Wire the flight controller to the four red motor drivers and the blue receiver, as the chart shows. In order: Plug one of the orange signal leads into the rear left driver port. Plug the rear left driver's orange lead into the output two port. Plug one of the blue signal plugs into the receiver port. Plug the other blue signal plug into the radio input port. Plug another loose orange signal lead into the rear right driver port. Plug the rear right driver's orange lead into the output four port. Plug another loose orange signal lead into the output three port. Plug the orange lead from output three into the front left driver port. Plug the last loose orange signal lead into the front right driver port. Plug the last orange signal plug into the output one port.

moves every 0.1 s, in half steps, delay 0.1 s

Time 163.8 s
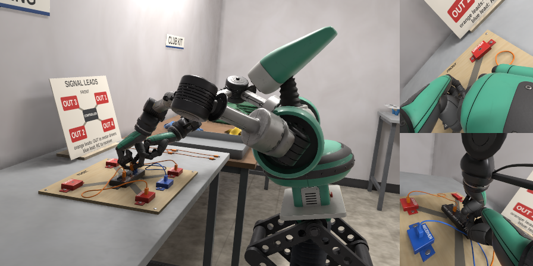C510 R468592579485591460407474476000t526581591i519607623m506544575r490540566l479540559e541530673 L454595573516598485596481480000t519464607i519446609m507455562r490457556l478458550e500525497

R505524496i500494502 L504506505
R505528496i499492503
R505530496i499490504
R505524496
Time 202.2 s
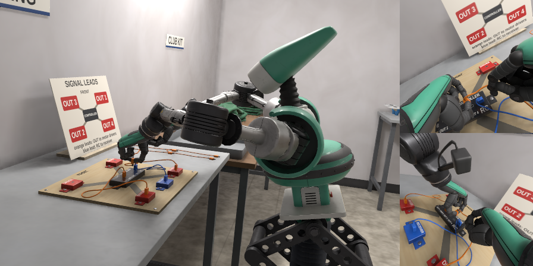C510 R471582591484591461407473476000t525578595i520583624m506544574r490541566l479540559e551535684 L454589574499597522597506476000t519465608i519447608m507455563r490457556l478458551e507536476

Ri500502501 L500504500499506498500
Ri500502501 L498510501497512497500
Ri500502501 L498518501494512496500
Ri500502501 L498522501494512496500
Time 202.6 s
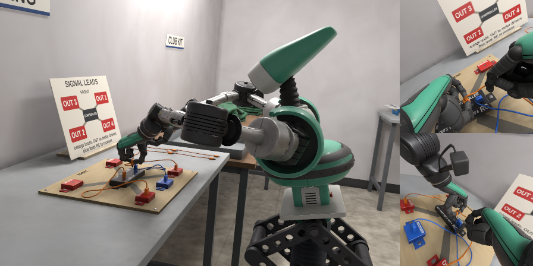C510 R471582591484591461407473476000t526580593i520590626m506543574r490541566l478539560e551535684 L453590574502598521596504471000t519465608i519447608m507455563r490457556l478458551e507536476

Ri500502501 L500518500
Ri500503500 L499514498
R502502493i500503500 L500510500500500500500
R502506484499500498500i500503500 L500508500
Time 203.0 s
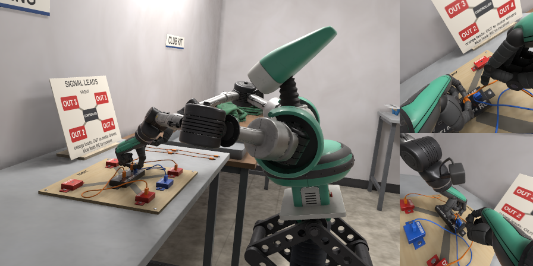C510 R471582591484591461407473476000t526580592i520596626m506543574r490541566l478539560e551535684 L453594574504598519594502467000t519465608i519447608m507455563r490457556l478458551e506538477

R504508473499498498500 L503508501
R504510466i501503500 L503508501
R503514469i501503499
R500516474i501504499
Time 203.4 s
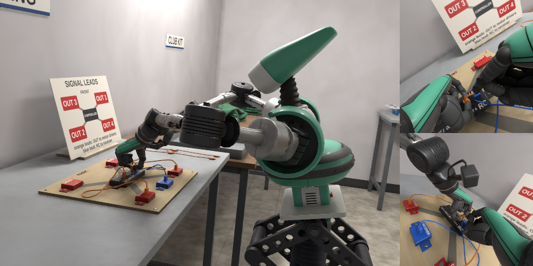C510 R472584585485591461407474475000t526581592i521604625m506543574r490541566l478539560e548536682 L453595574504598519594502467000t519465607i519447608m507455563r490457556l478458551e506538477

R497520482499500498500
R497522488
R497520493
R496514495t500503496
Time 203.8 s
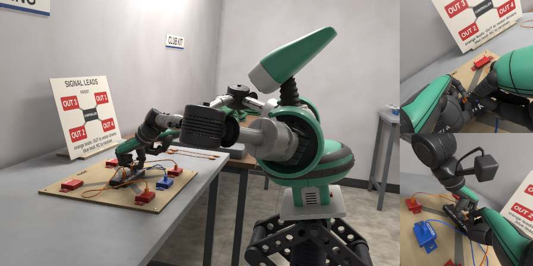C510 R472589581486591460406475475000t526581591i521607624m506543574r490541566l478539560e544538679 L453595574504598519594502467000t519465607i519447608m507455563r490457556l478458551e506538477

hold
R500502500
hold
Lt501477484i505520482
hold
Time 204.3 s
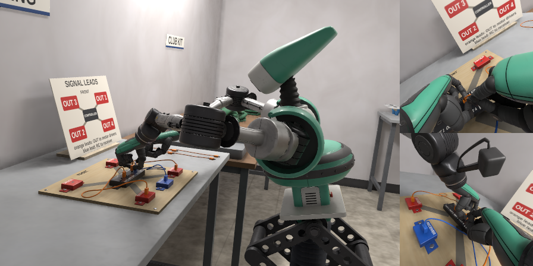C510 R471590581486591460406475475000t526581591i521607624m506543574r490541566l478539560e543540679 L453595574504598519594502467000t519465607i519447608m507455563r490457556l478458551e506538477

hold
hold
hold
R499500503
hold
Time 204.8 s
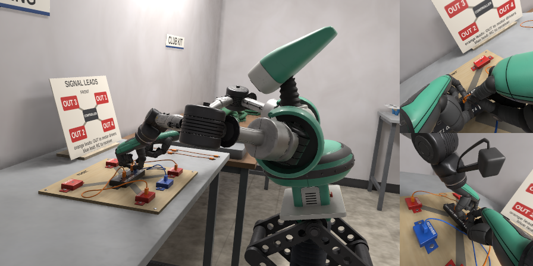C510 R471590581486591460406475475000t526581591i521607624m506543574r490541566l478539560e543540679 L453595574504598519594502467000t519465607i519447607m507455563r490457556l478458551e506538477

hold
hold
R496500500
R492502497501500502500
R490502495
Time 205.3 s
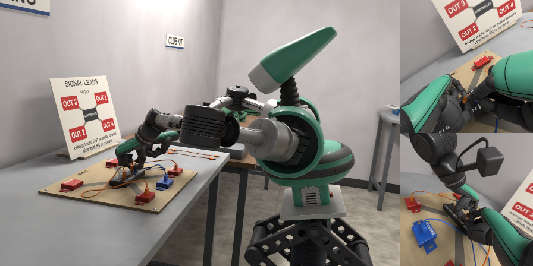C510 R470590581486591461407475475000t526581591i521607624m506543574r490541566l478539560e543540679 L453595574504598519594502467000t519465607i519447607m507455563r490457556l478458551e506538477

R487502494
R486502493
R489504494
R494508496
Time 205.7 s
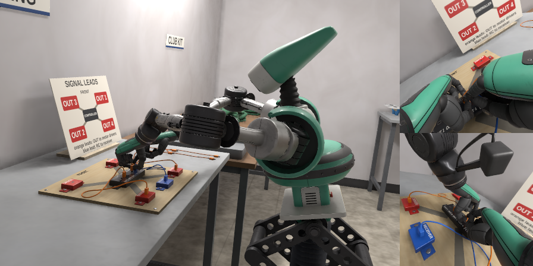C510 R468591579485591461407474475000t526581591i521607624m506543574r490541566l478539560e541540677 L453595574504598519594502467000t519465607i519447607m507455563r490457556l478458551e506538477

R499514496
R501518497e497504499
R503522497
R503524497i499494502
